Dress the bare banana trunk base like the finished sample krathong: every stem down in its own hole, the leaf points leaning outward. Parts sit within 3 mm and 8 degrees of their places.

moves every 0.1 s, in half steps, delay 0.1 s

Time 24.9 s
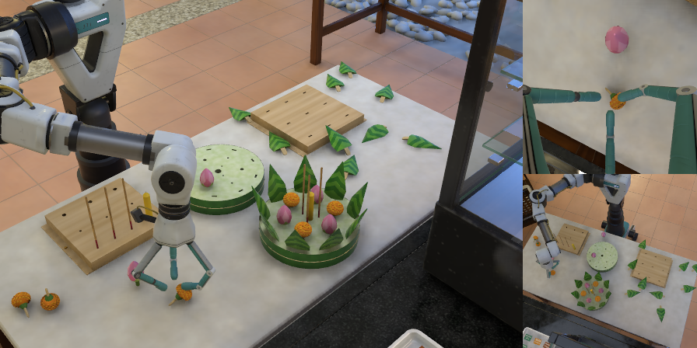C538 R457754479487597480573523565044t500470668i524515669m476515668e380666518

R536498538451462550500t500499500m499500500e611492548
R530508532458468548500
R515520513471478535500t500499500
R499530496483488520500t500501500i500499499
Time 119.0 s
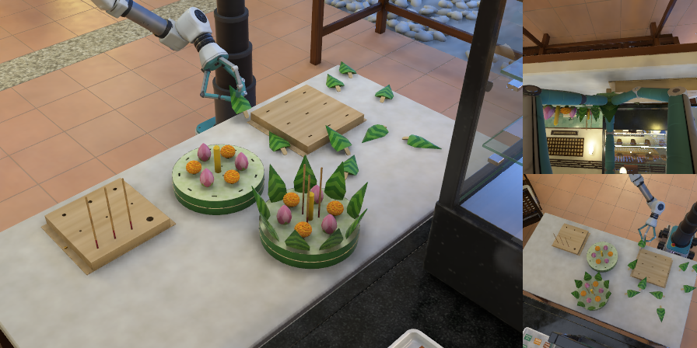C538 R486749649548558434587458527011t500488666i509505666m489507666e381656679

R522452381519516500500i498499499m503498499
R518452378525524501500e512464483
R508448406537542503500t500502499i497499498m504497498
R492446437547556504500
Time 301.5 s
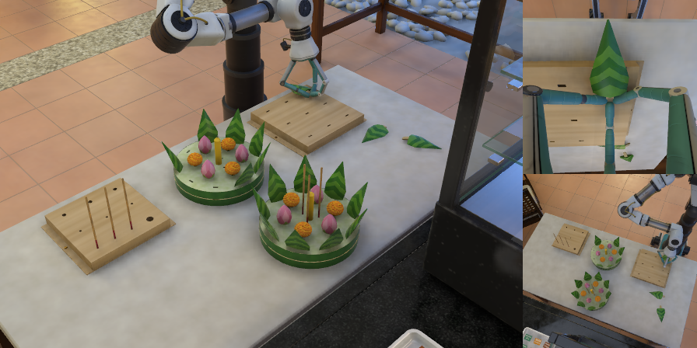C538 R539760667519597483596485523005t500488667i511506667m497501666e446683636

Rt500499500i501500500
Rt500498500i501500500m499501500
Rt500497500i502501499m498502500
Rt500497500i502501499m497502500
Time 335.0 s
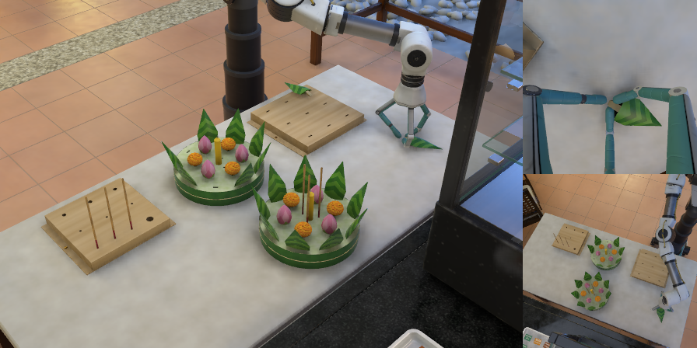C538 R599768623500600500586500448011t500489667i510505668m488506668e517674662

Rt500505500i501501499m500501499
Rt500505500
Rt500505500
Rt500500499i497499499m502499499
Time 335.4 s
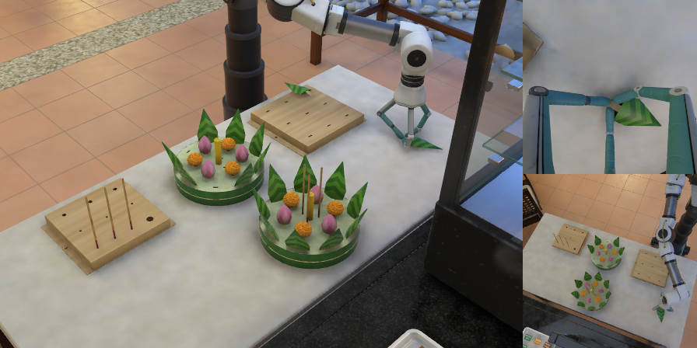C538 R599768623500600500586500448008t500496667i512506667m488507667e517674662

Rt500500498i495498498m504497498
R499500504
Rt500502499i496498498m505498498
hold
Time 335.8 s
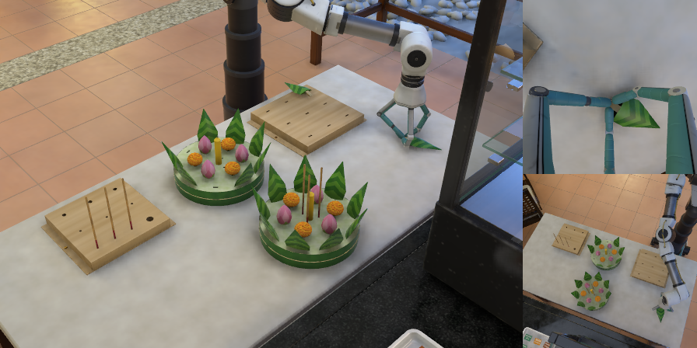C538 R599768623500600500586500448005t500496665i510505667m489505666e518674662

R499496504m504499499
hold
hold
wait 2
R497472503500498500500i496498498
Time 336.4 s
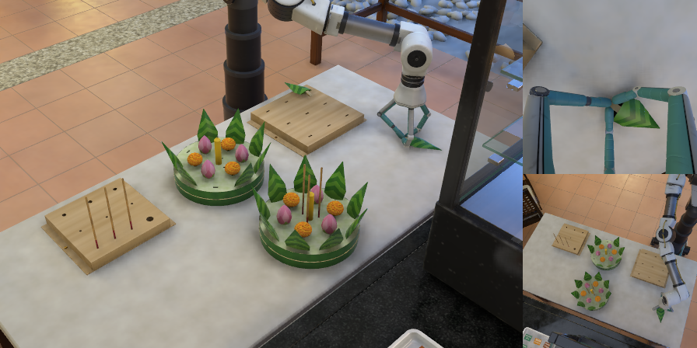C538 R599768623500600500586500448005t500496666i510505667m489505667e518674662

R493448504500492500500
R480430502500470500500
R468432503500444500500
R460440502499424502500
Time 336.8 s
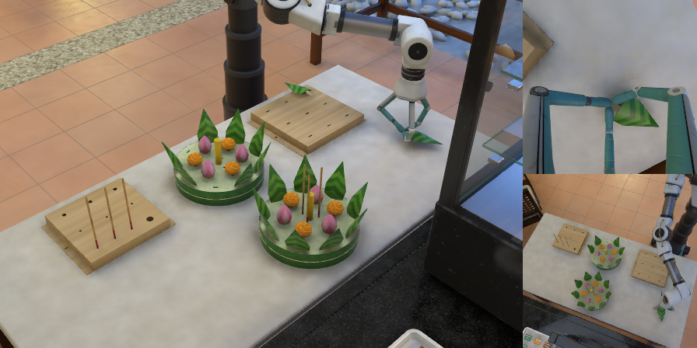C538 R598760623500600500590500457005t500496666i510505667m489505667e510675655

R456452501499412502500
R456462501499406502500e446488450
R456468501501404502500
R456474501501404502500
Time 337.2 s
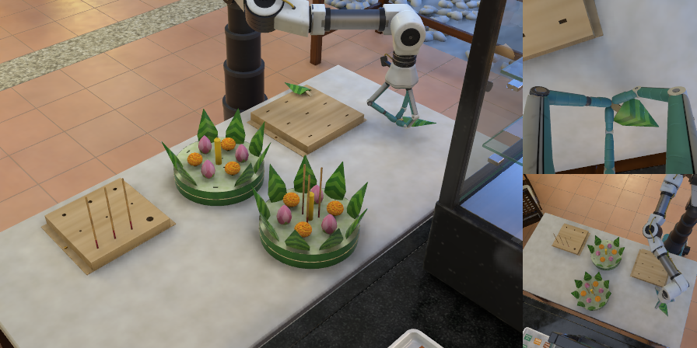C538 R590752623500600499600500509005t500496666i510505667m489505667e499674645

R455478503501404502500
R456482501499402502500
R458482502499402502500
R458484502501402502500
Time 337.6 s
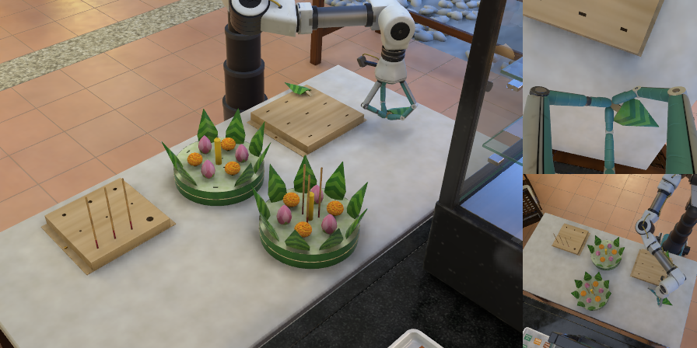C538 R582748622500600499578501563005t500496666i510505667m489505667e491672639

R460484502501402502500
R460486502501402502500e456476472
R460488502501400502500
R458488500501402502500
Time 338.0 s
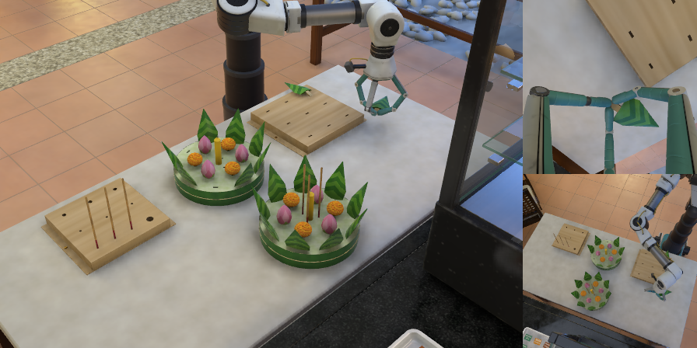C538 R575746622500600499529501596005t500496666i510505667m489505667e483669634

R460490502501402502500
R460490502501402502500
R461490503502404501500
R466490500502414501500
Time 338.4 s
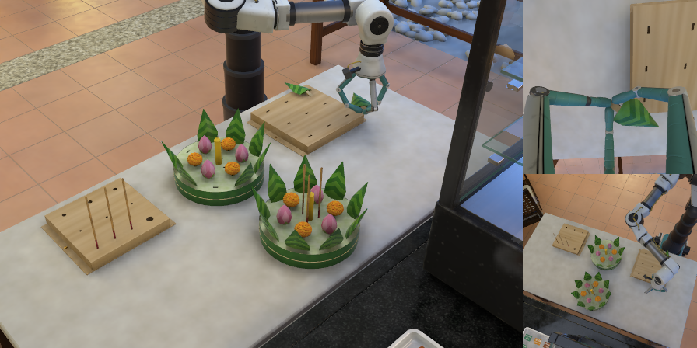C538 R568745622499600499471501596005t500496666i510505667m489505667e476666630

R472492502502430501500
R484494504499456502500
R491496501499478502500
hold
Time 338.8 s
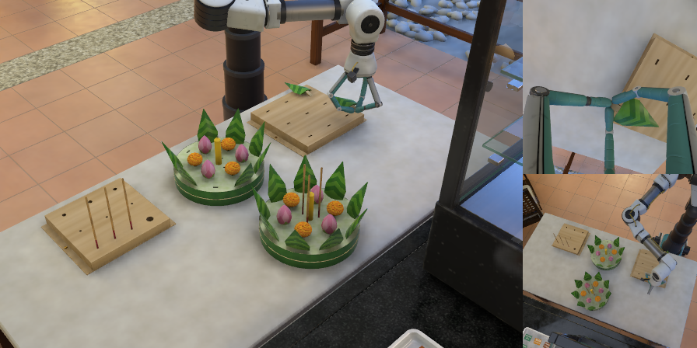C538 R564744622499600499437500577005t500496666i510505667m489505667e473664629

hold
hold
hold
B494497500
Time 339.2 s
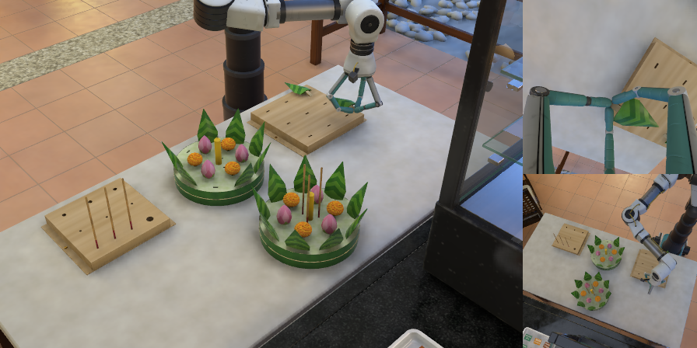C538 R563744622499600499435500576005t500496666i510505667m489505667e473664629

R501498504 B483491500
B470485501
R493494504499500498500 B460480501
B452475500
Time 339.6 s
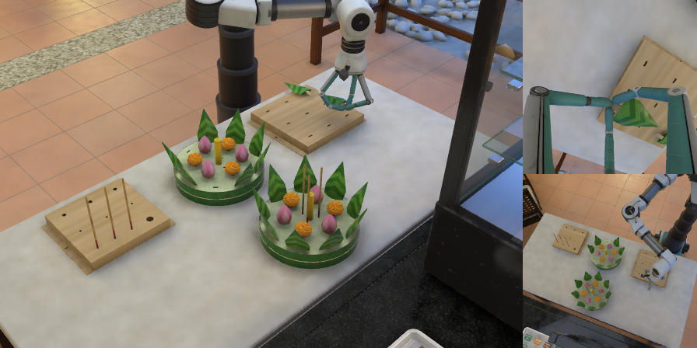C538 R553744627499600499435500576005t500496666i510505667m489505667e461664633

B446472500
B443471501
B443472501
B446474500
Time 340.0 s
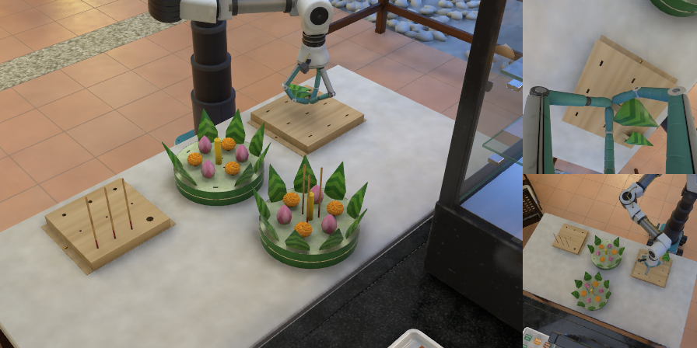C538 R528744636500600499435501576005t500496666i510505667m489505667e437664643

B452477500
B461481500
B472486500
B484492500
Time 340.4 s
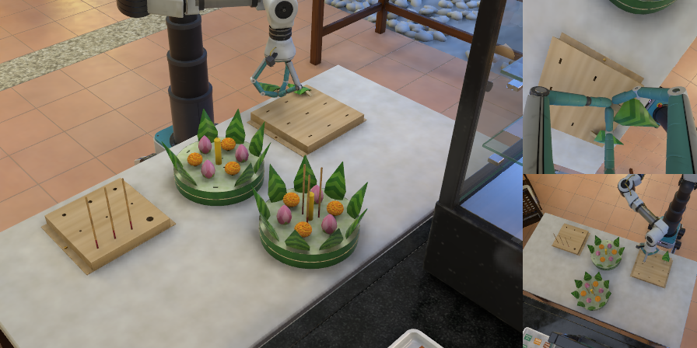C538 R510744643500600499435501576005t500496666i510505667m489505667e420664650

hold
hold
hold
hold
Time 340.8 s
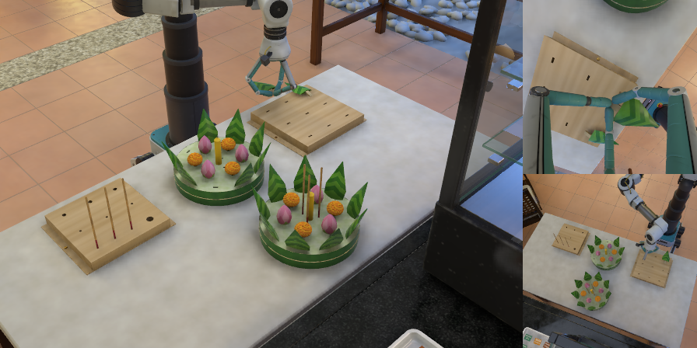C538 R510744644499600499435500576005t500496666i510505667m489505667e419664651

hold
R496498501
hold
hold
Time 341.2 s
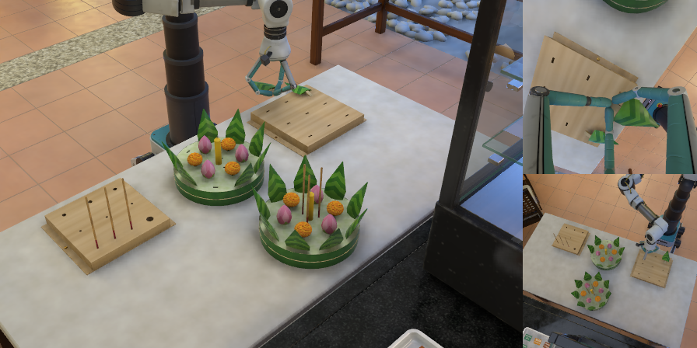C538 R510744644499600499435500576005t500496666i510505667m489505667e418664650

hold
R499502502
R500512500
R500546500
R499576502
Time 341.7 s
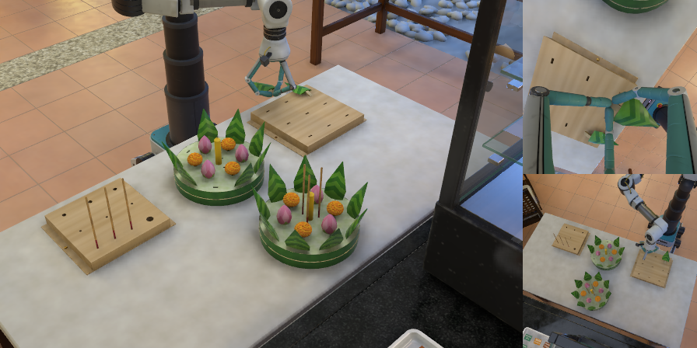C538 R509745644499600499435501576005t500496666i510505667m489505667e419665651

R499584504
R499566502500502500500
R499538502
hold
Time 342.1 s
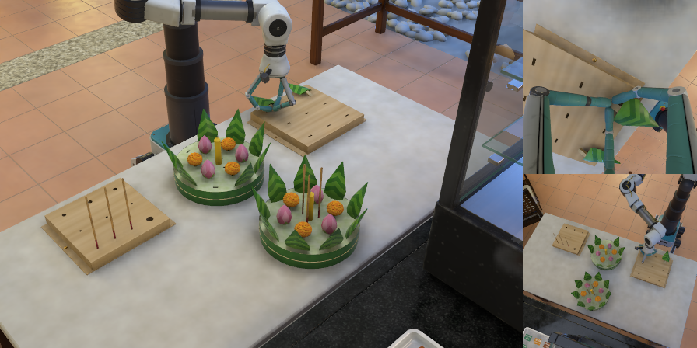C538 R509759644499600499436500576005t500496666i510505667m489505667e420670654

R501502502498500499500
hold
hold
Ri496499498m503499499
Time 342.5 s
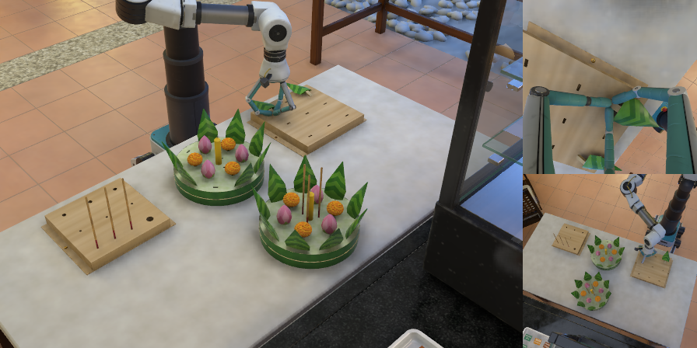C538 R509760644499600499436500577005t500496666i510505667m489505667e420671654

R499498504t500501500i499500500m501500500
Rt500499500i501500500m499500500
Rt500498500i501501500m499501500
Rt500497500i502501500m498501500
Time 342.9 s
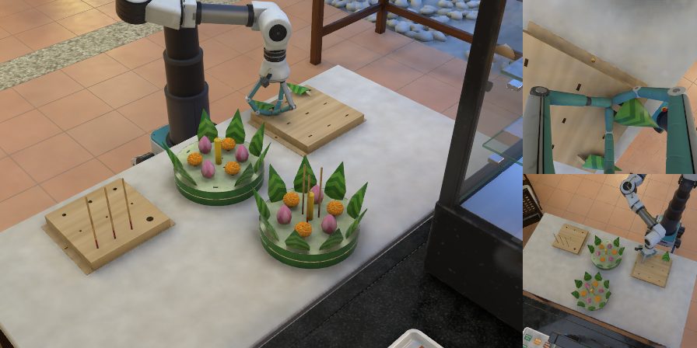C538 R509760644499600499436500577007t500496666i511505667m488505667e420671654

Rt500497500i502502500m498502500
Rt500493500i505503500m495503500
Rt500491501m496503500
Rt500492501i501501500m499501500
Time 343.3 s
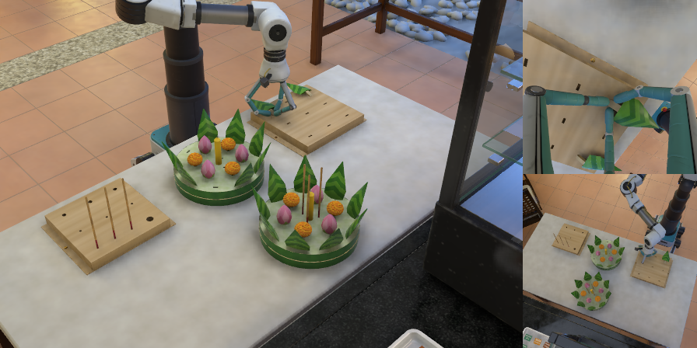C538 R509760644499600499436500577017t500489666i515508667m484508667e420671654

Rt500496501m502500500
Ri499500500
hold
hold
